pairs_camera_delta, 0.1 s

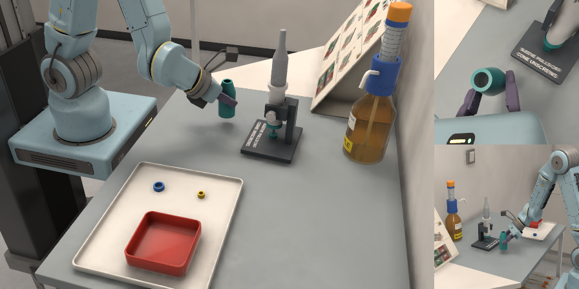R 30 -97 930, 71 33 62, 40 54 -74, 38. Camera 544, 0 -81 -59

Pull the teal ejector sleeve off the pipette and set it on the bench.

position x=-1 y=+18 z=+15 rotation rx=-0.1 ry=-0.4 rz=-0.3 grip=-38
